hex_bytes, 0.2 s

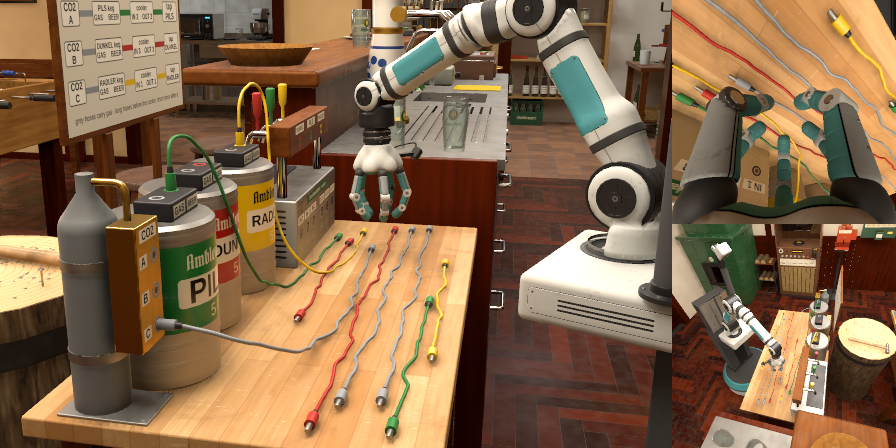R 96 433 1649, 5 100 -6, -46 -3 -89, 49, tips 0 -33 147, 31 -10 147, 19 26 147, -19 26 147, -31 -10 147. Base. Camera 547, 0 27 96, 100 0 0

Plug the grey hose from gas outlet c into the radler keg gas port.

73370D8908B578A653B08800800800800800800800800800800800800800800800800800800
